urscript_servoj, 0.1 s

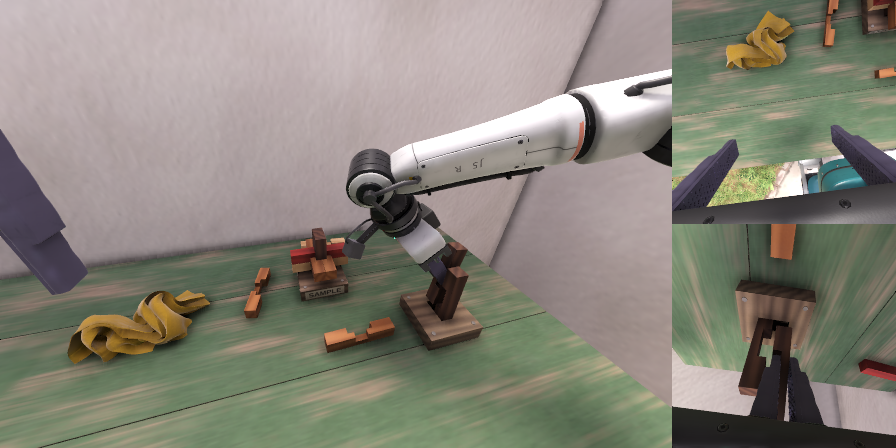R joints 129 30 -125 107 -78 104 -28, 426 -299 103, 0 -62 -79, 100 0 0, 11. L joints 156 43 -116 99 -41 105 -127, 340 220 283, 0 0 -100, 0 -100 0, 128. Torso joints 207. Base. Camera 158 -23 402, 84 -22 -49, -25 -97 0
servoj([2.2549, 0.5239, -2.1788, 1.8637, -1.3623, 1.8183, -0.4889]) # right
rq_move(233) # right
servoj([2.7227, 0.7450, -2.0198, 1.7353, -0.7195, 1.8388, -2.2244]) # left
rq_move(0) # left
set_torso([0.207])
set_base([0.000, 0.000, 0.0000])

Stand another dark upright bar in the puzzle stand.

servoj([2.2515, 0.5265, -2.1801, 1.8743, -1.3643, 1.8144, -0.4790]) # right
rq_move(255) # right
set_base([0.000, 0.000, 0.0001])
